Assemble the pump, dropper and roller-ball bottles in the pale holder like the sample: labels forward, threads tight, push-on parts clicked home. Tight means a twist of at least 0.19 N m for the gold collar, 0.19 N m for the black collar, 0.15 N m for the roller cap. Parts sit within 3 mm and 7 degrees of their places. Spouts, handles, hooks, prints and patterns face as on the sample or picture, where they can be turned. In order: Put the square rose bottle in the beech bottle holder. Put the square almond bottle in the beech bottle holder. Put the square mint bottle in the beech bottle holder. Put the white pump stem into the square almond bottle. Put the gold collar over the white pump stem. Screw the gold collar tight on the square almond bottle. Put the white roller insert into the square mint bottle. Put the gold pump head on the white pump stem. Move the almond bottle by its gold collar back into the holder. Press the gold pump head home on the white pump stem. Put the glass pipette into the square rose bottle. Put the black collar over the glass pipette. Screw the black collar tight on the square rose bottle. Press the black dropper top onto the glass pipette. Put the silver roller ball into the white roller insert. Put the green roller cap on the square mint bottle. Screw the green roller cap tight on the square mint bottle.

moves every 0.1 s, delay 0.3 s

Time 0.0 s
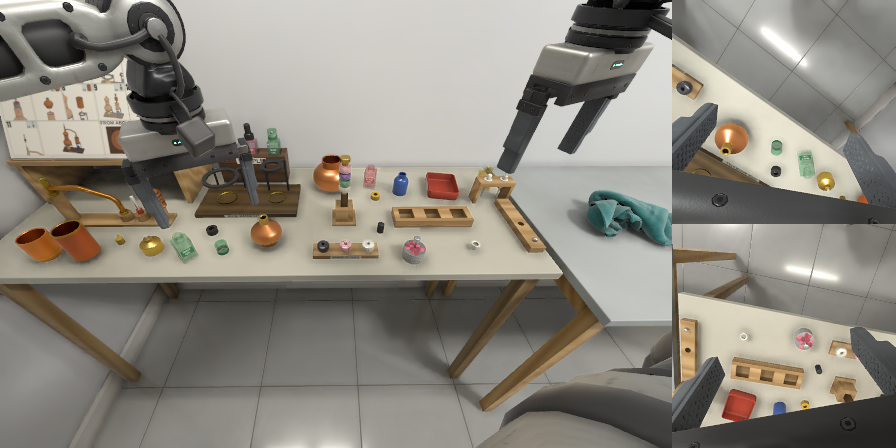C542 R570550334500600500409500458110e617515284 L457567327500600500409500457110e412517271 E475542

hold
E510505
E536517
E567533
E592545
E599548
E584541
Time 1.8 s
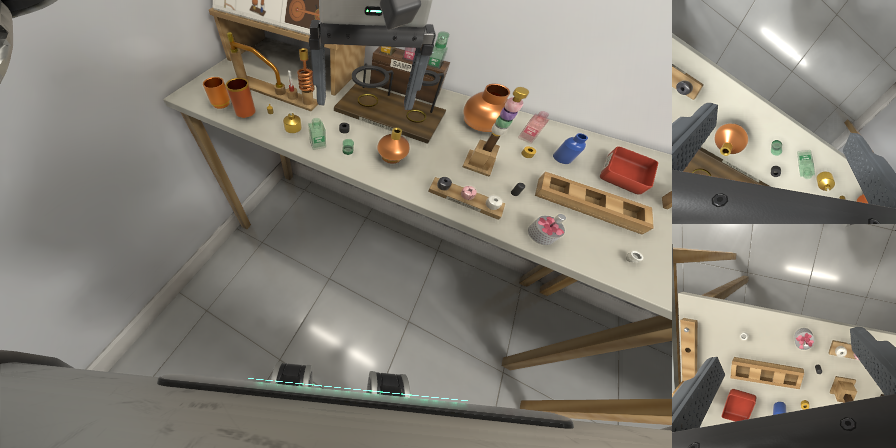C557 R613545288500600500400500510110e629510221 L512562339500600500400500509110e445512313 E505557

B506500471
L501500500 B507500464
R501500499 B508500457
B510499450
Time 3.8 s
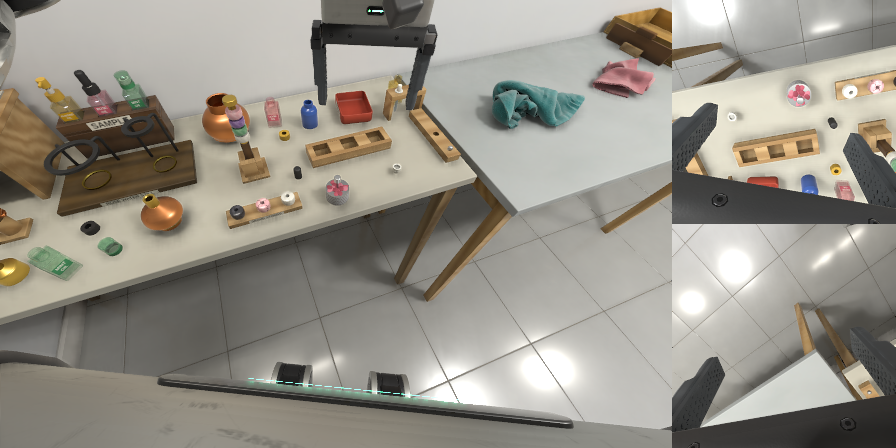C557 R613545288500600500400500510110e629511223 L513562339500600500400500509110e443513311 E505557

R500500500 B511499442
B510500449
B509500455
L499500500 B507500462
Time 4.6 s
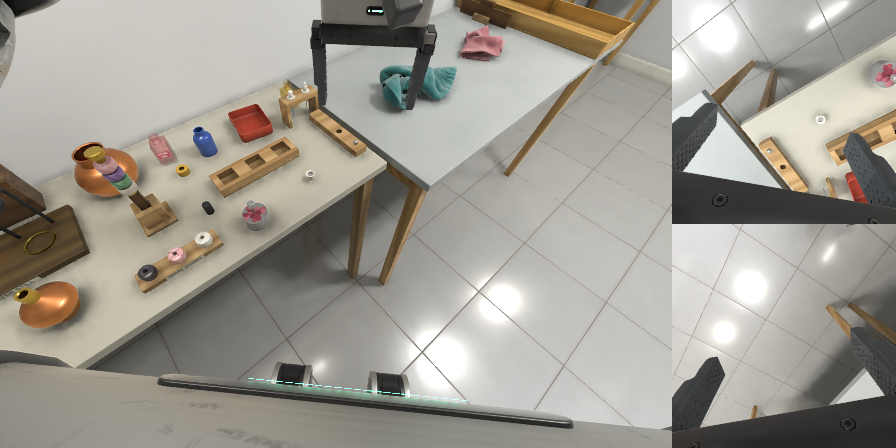C557 R613545288500600500400500510110e628511221 L512562339500600500400500509110e445513312 E505557

B505500506
B513500519
B523500532
R500501503 L499501502 B532501544
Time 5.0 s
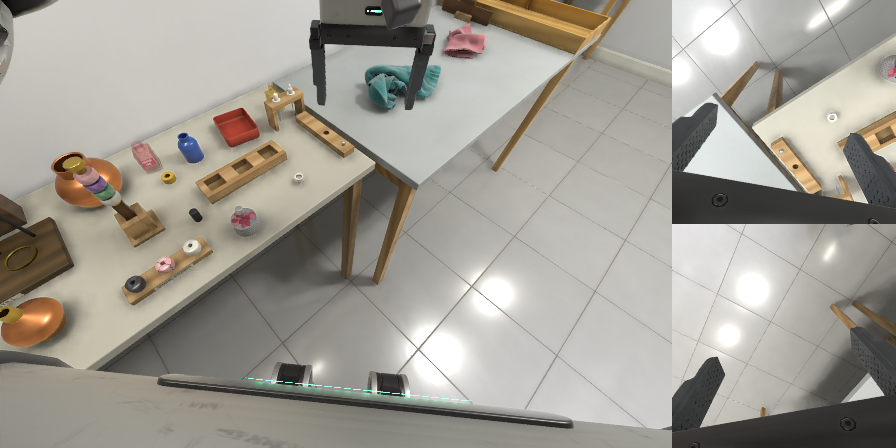C557 R612545288500600500400500510110e628511221 L512562339500600500400500509110e445513314 E505557

B540502555
R499500502 B546503564
L499501501 B550503571
B553504574
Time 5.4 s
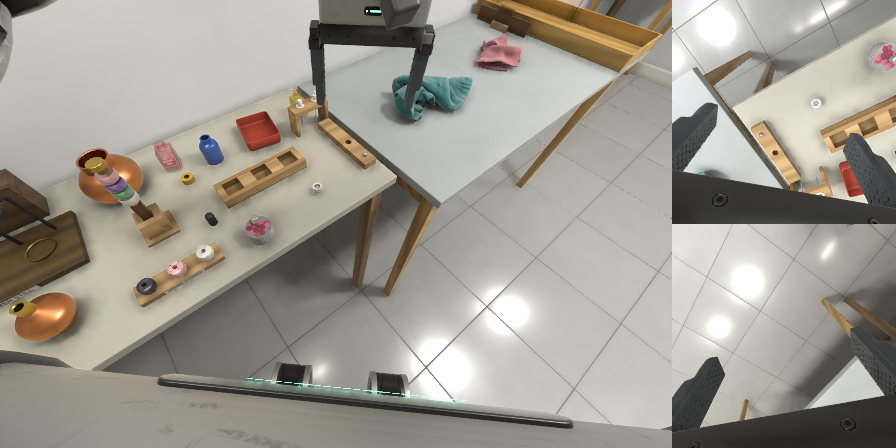C557 R612545288500600500400500510110e628510215 L512562339500600500400500509110e447512312 E505557

L499500500 B553504574
B551503571
B547503566
B541503559
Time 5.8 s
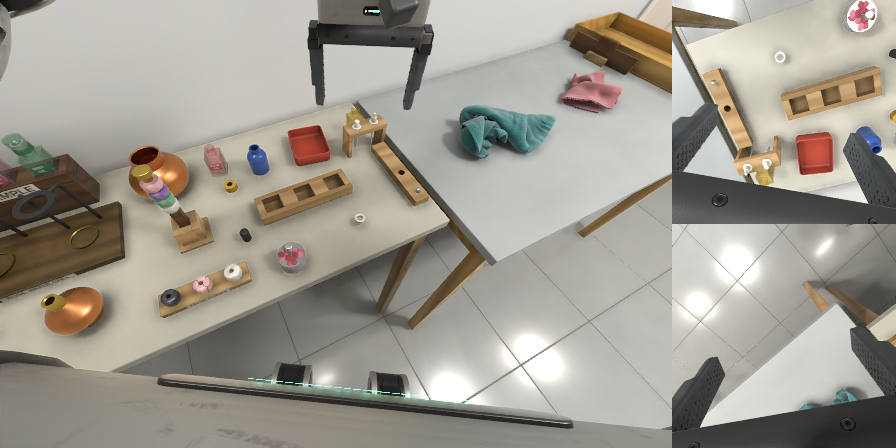C557 R612545288500600500400500510110e628510214 L512562339500600500400500509110e447513312 E505557

B534502549
B526501537
B517500524
L502500499 B507500510
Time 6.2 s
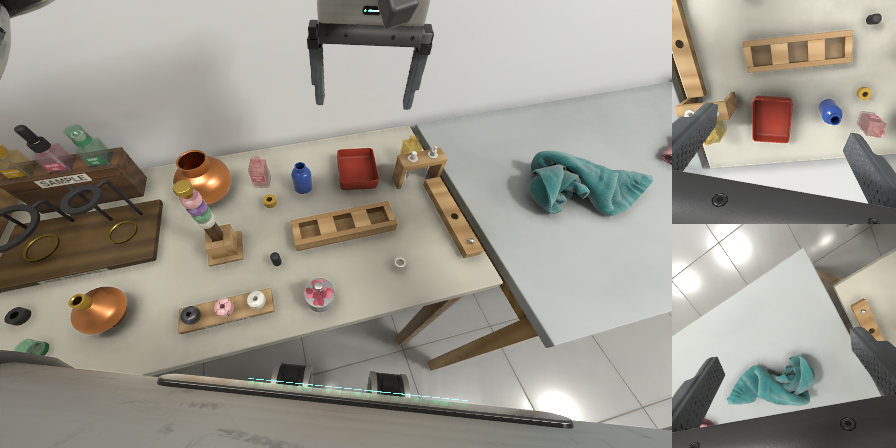C557 R612545288500600500400500510110e628510217 L512562339500600500400500509110e446512312 E505557

R501499497
L501499498
hold
hold
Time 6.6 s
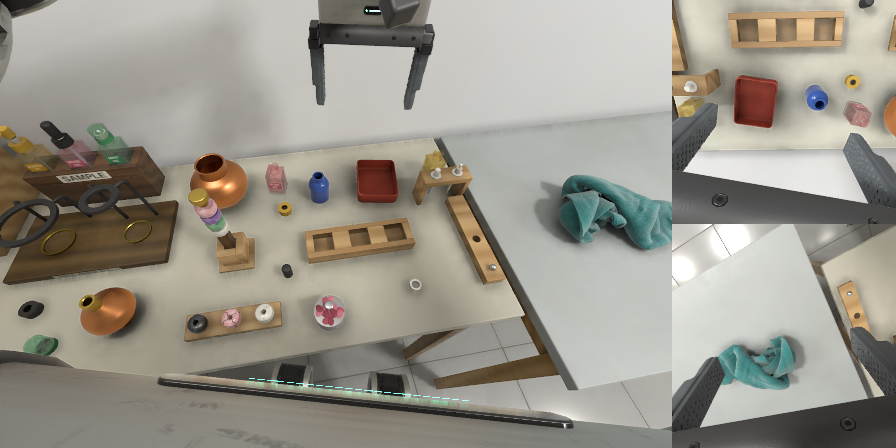C557 R613545288500600500400500510110e628510221 L512562339500600500400500509110e445513313 E505557

hold
hold
E501500
E516500
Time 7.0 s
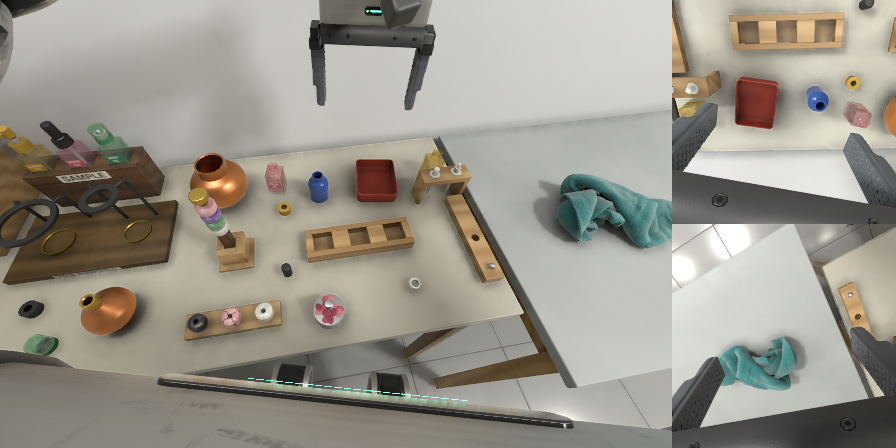C557 R613545288500600500400500510110e629511221 L512562339500600500400500509110e445513313 E505557

E545500
E578500
E599500
E602500
E583500
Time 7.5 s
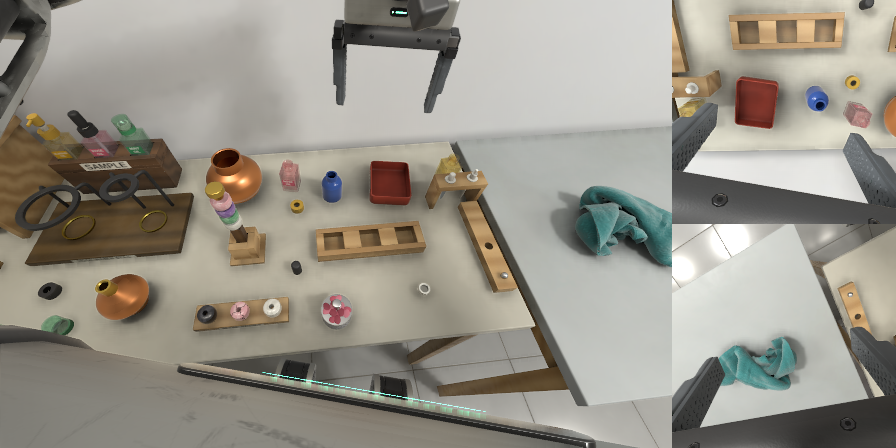C557 R620545270500600500403500525110e625511201 L528562336500600500403500524110e458513321 E514557

hold
hold
hold
hold
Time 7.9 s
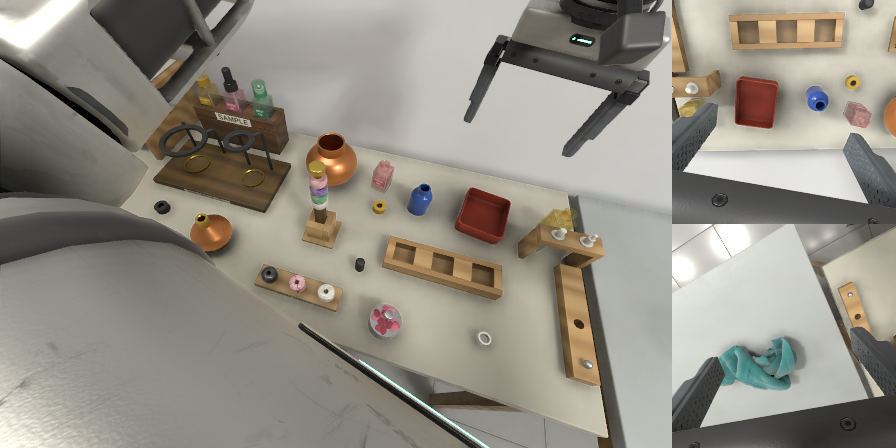C557 R625545224500600500419500559110e605511158 L564562319500600500419500558110e493513331 E535557

hold
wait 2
L495507506
L489515514
L484523523
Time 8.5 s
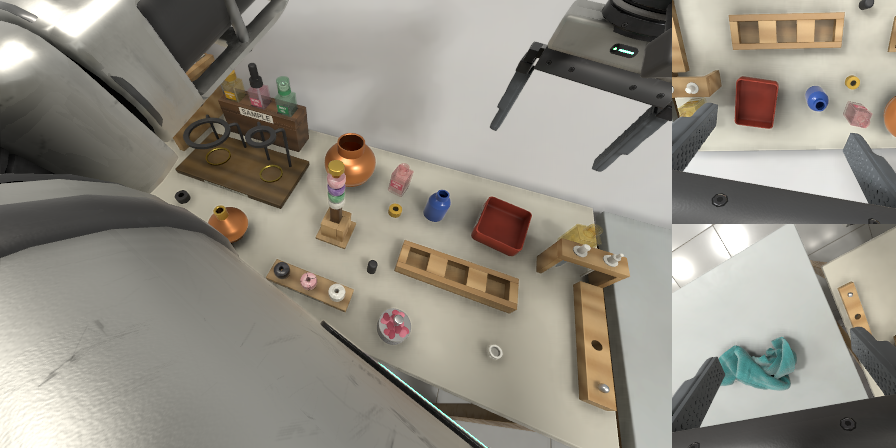C557 R625545221500600500421500561110e603511155 L567562317500600500420500560110e496513331 E537557

L480529528500500500460
L478533529500500500460
L478534529500499500460
L479535529500499500482
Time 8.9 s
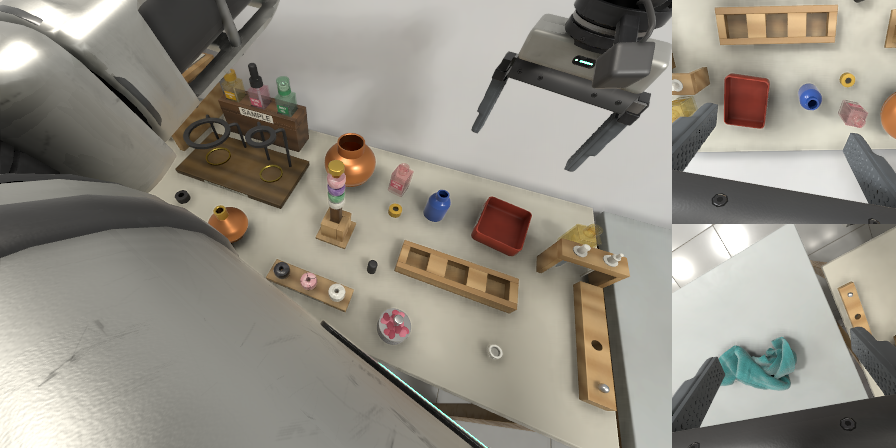C557 R625545221500600500421500561110e603511155 L560571326500600500420500560108e489518336 E537557

L479536529
L479535529
L479534529
L479533529
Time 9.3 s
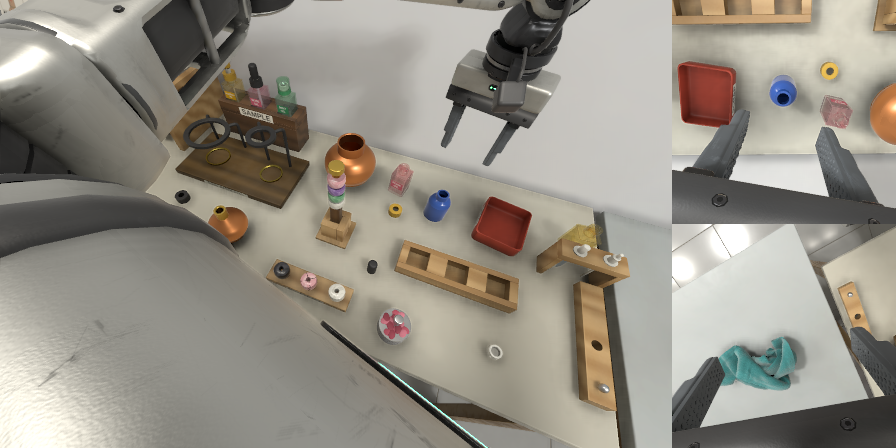C557 R625545221500600500421500561110e603511155 L551587339500600499420500559059e479526340 E537557

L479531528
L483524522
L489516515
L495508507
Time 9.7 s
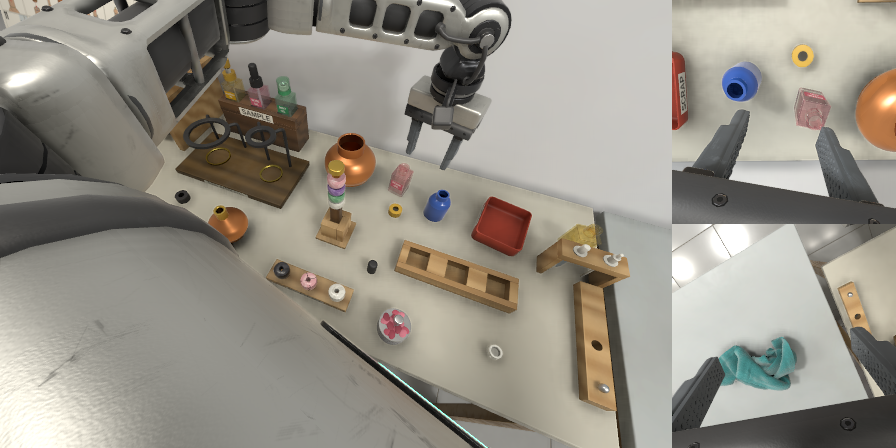C557 R625545221500600500421500561110e603511155 L542601351500600499420500559059e471533342 E537557

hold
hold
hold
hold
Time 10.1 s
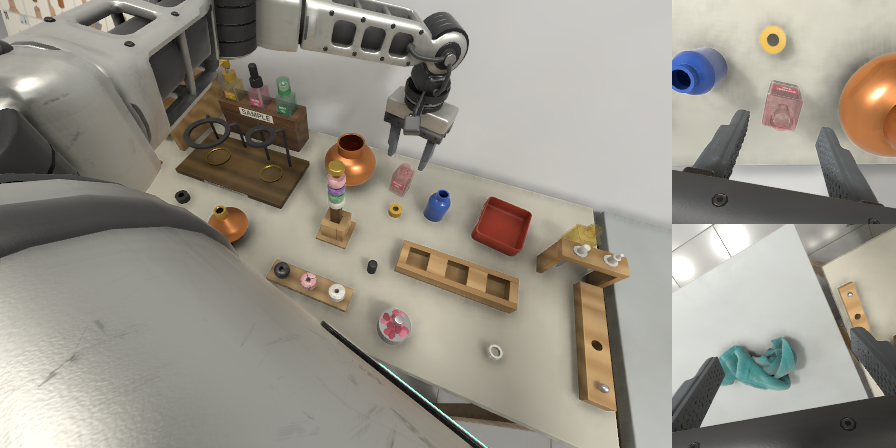C557 R625545221500600500421500561110e603511155 L539606355500600500420500559059e469535342 E537557

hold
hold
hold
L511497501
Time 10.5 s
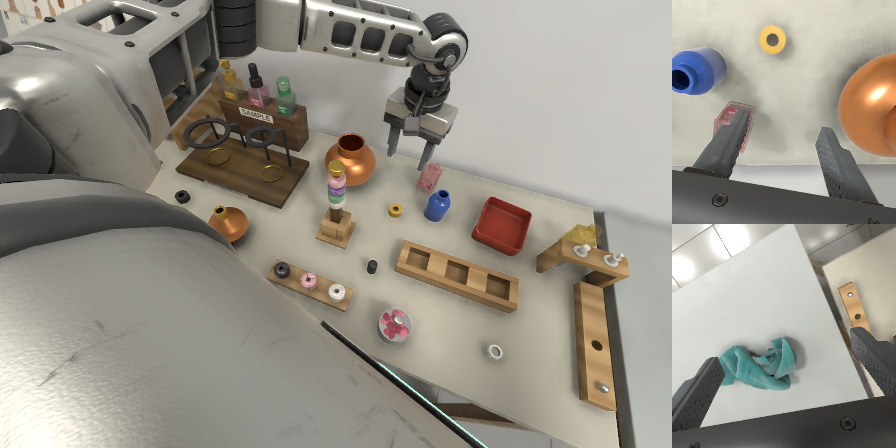C557 R625545221500600500421500561110e603511155 L539606355500600500420500559059e470535342 E537557

L523494502
L536494502
L542497502
L535503502501500500500
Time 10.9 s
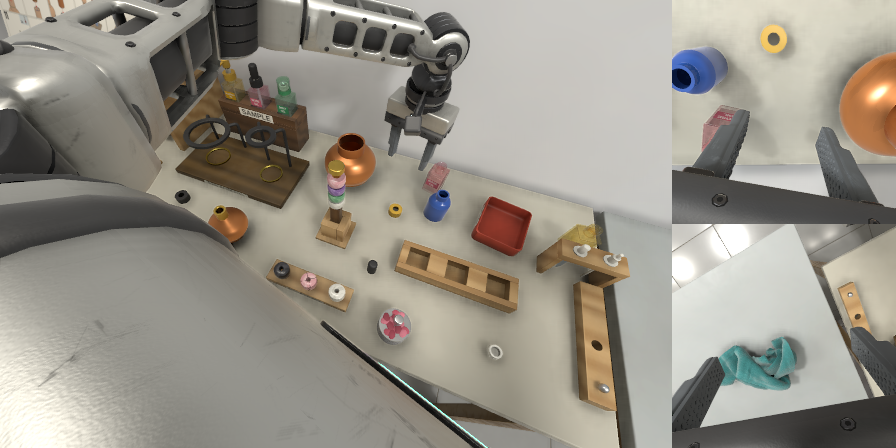C557 R625545221500600500421500561110e603511155 L543604356500600500420500559059e474535341 E537557

L524506502
L512505501
hold
hold
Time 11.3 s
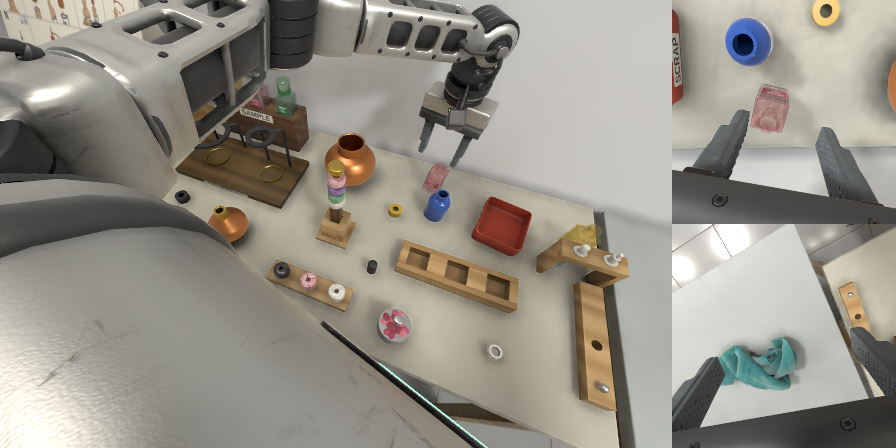C557 R625545221500600500421500561110e603511155 L558605357500600500420500559059e490537336 E537557

hold
L500509500500501500500
L500518500
L500525500
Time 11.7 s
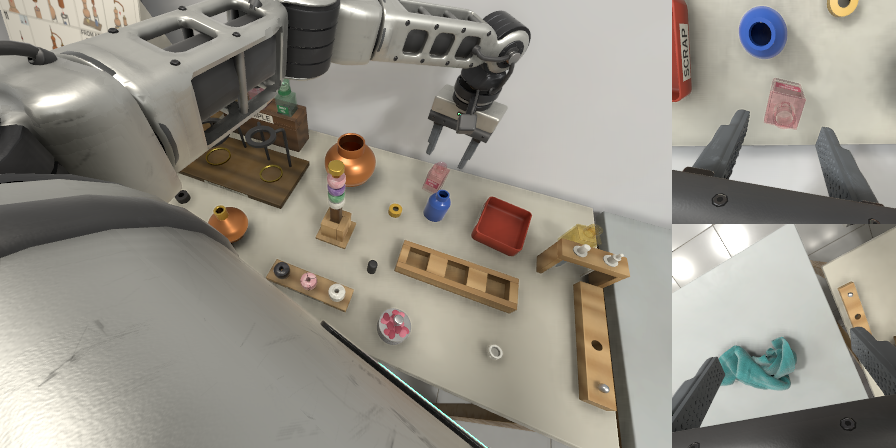C557 R625545221500600500421500561110e603511155 L559605356500600500420500559059e491537335 E537557

L500526500
L500520500
L500511500
L500504500
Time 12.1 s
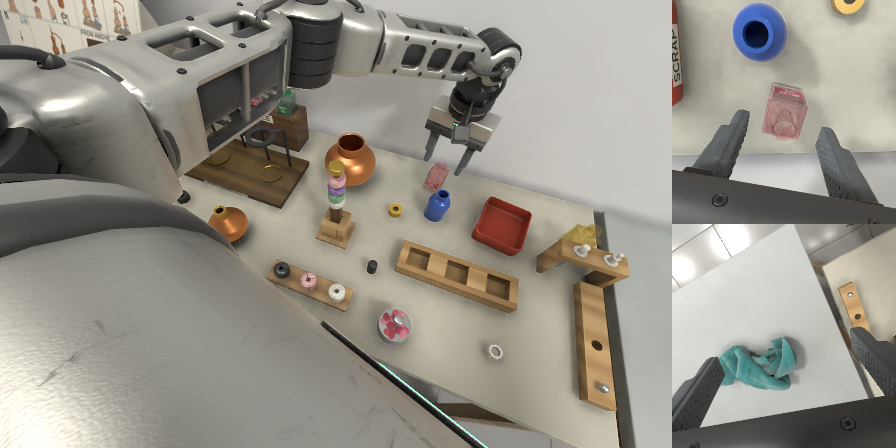C557 R625545221500600500421500561110e603511155 L559614356500600500420500560059e493542334 E537557

hold
hold
L500500500500500500472
hold
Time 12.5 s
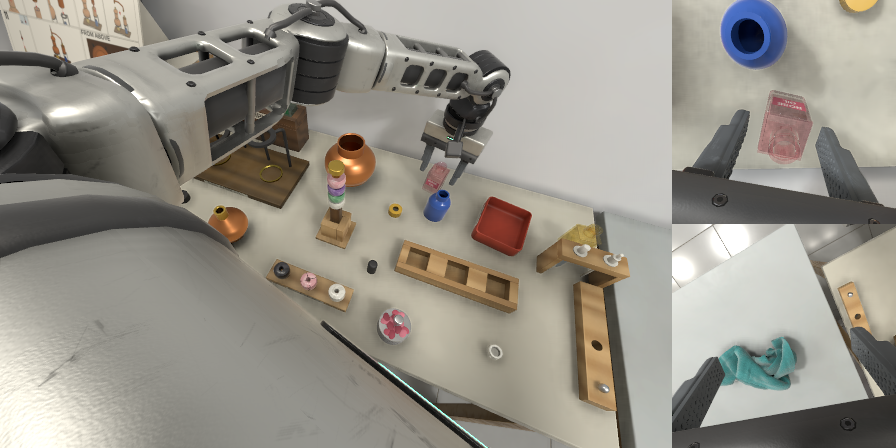C557 R625545221500600500421500561110e603511155 L559618356500600500420500560059e493544333 E537557

hold
hold
hold
L500500500500500500494
hold
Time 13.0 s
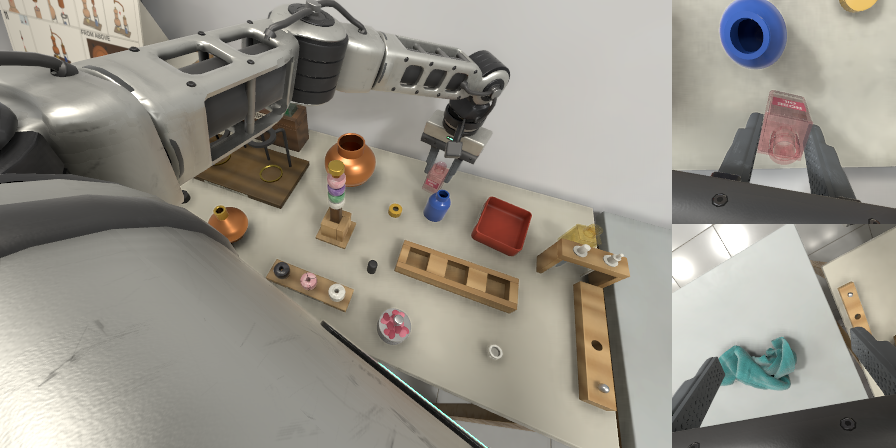C557 R625545221500600500421500561110e603511155 L559618356500600500420500560037e493544333 E537557

hold
L500488500
L500474500500499500500
L500460500500498500500
L500452500499497500500
L500447499500496500500
L500446496500496500500e496470503
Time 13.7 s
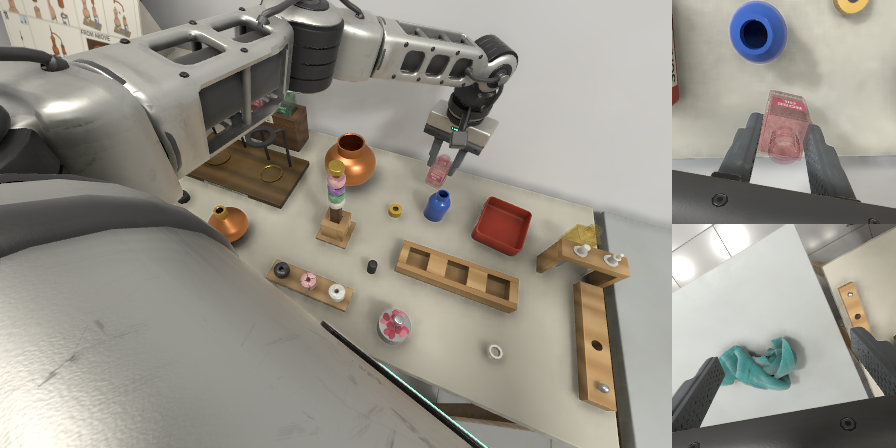C557 R625545221500600500421500561110e603511155 L559605356500600500419500559037e491538335 E537557

L500448490500496500500e497471502
L500453483500496500500e496475501
L499471469500497500500e493484502
L499490457499497500500e492492502
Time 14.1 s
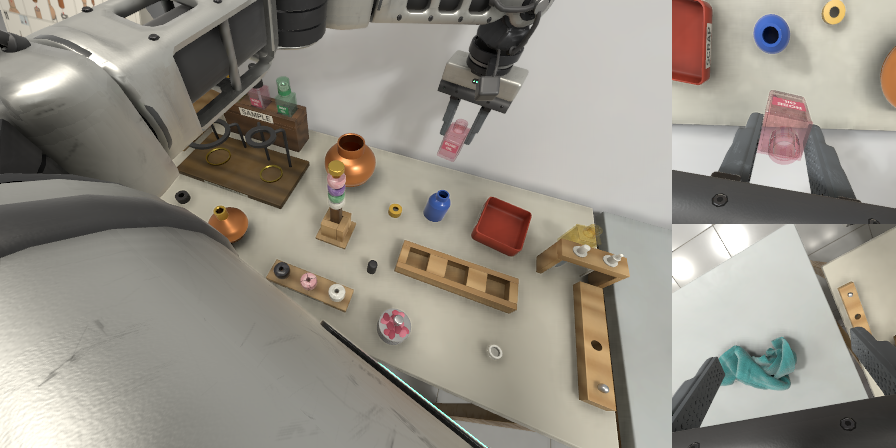C557 R625545221500600500421500561110e603511155 L559583353500600501415500553037e489526337 E537557

L499512454499496500500e498500501
L499527457500496500500e500509501
L499533458500496500500e504513500
L499534459499496500500
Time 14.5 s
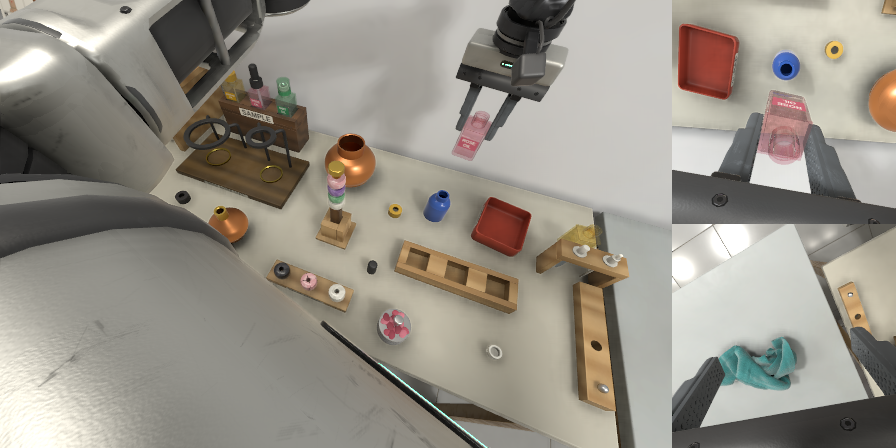C557 R625545221500600500421500561110e603511156 L559579338500600500413500549037e486521337 E537557

L499534459499497500500
L500533458500497500500
L500532458500496500500
L499530460500496500500
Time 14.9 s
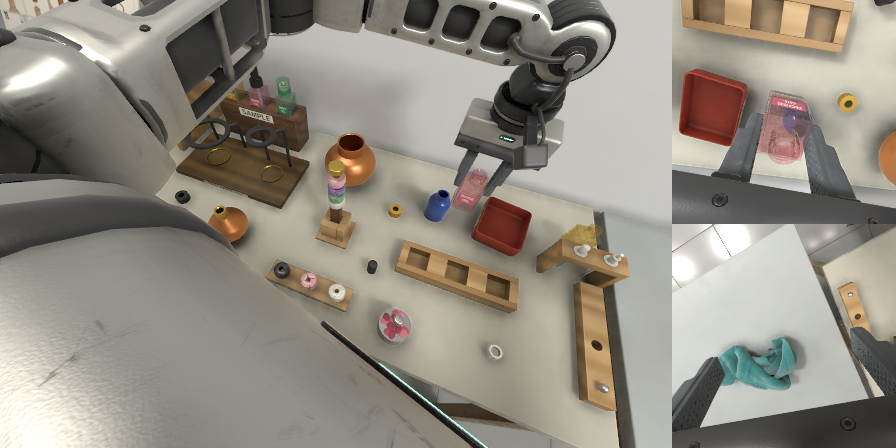C557 R625545221500600500421500561110e603511155 L558594320500600500410500545037e489528337 E537557

L499523470
L500514481499499500500
L500507490499499500500
L500504495
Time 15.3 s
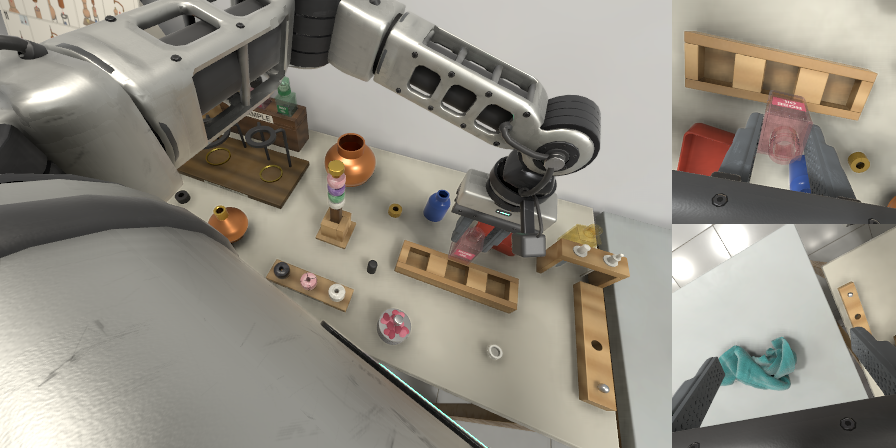C557 R625545221500600500421500561110e603511155 L558608303500600501408500540037e495534334 E537557

hold
hold
hold
L500501500501500498500
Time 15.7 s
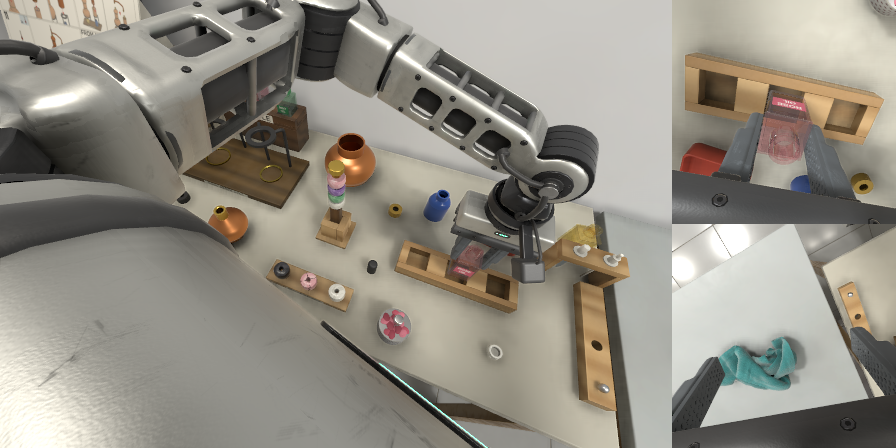C557 R625545221500600500421500561110e603511155 L558609301500600500408500539037e496536333 E537557

L500503500502499496500
L499504500502499495500
L499504500501500496500
L499504500501500498500
L499502499
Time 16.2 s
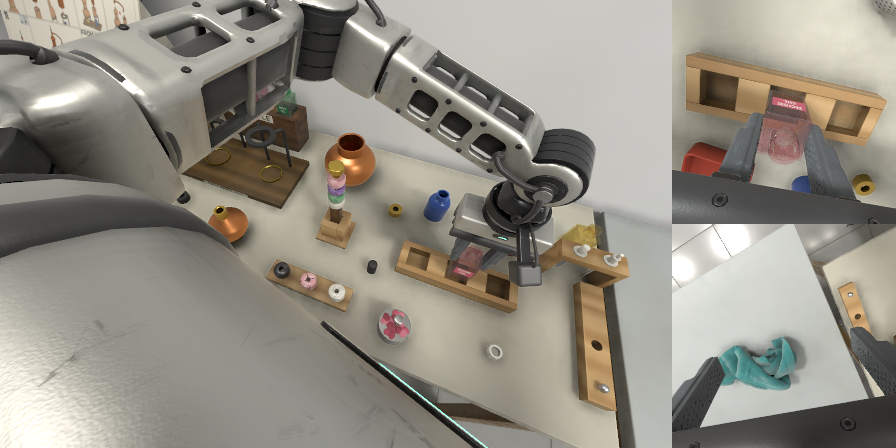C557 R625545221500600500421500561110e603511155 L558610301504600502408503538037e495536334 E537557

L497501498
L497501499499500501500
L499502500499500502500
L501503501499500504500
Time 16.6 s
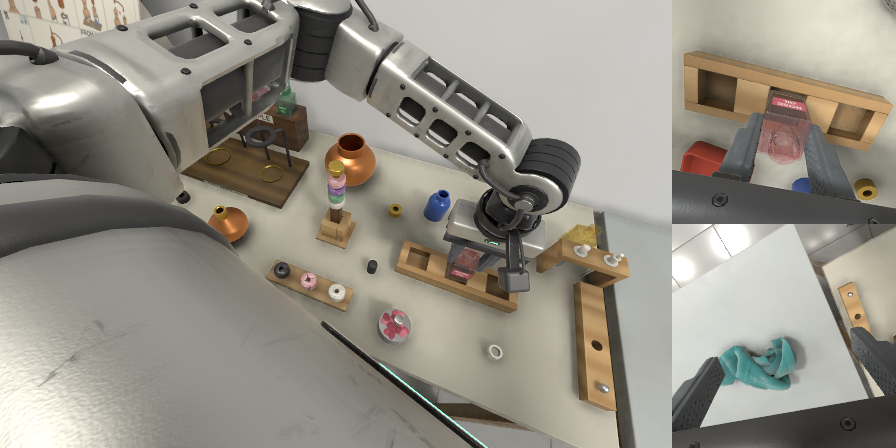C557 R625545221500600500421500561110e603511155 L557611300506600503408505538037e494537334 E537557

L502504501499500504500
L502504501498500504500
L502504501
L501505501
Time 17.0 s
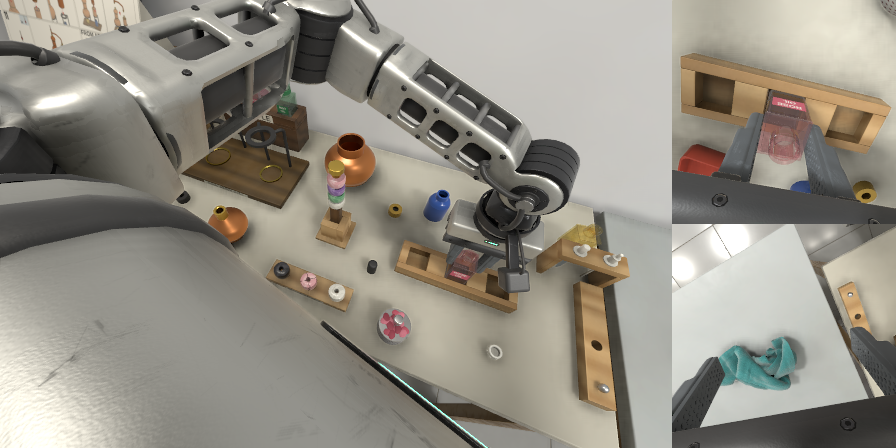C557 R625545221500600500421500561110e603511155 L557613300503600501408502538037e495538333 E537557

L500505500
L500505500
L501505500
L501504500
